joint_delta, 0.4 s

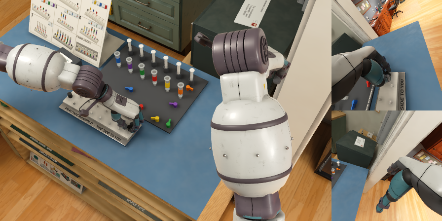R joints 114 31 -46 91 57 -110 42, 792 -155 492, 0 0 -100, 100 0 0, 119, tips 21 -14 152, 30 130 154, 6 130 155. L joints 107 67 -95 120 74 -45 12, 636 210 54, 0 0 -100, -71 71 0, 6, tips 21 -44 152, 34 -71 154, 8 -69 154. Torso joints 470. Base. Camera 285 -440 1189, 36 44 -82, 76 -65 -2

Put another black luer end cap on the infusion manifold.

R498500499500500501500500 L485467526403809447001494t502484495i498511496m500503499 T501 B500500500
